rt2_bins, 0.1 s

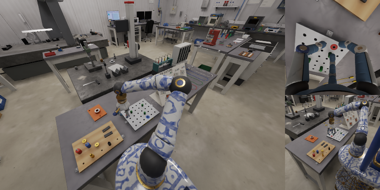R 426 -63 86, 1 0 -100, 100 -4 1, 39, tips 0 -28 146, 24 13 146, -24 14 147. Base. Camera 5 99 685, 57 -45 -68, -62 -79 0

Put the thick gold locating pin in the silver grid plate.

0 122 145 129 128 128 128 183 128 128 128 128 128 128 128 128 128 128 128 128
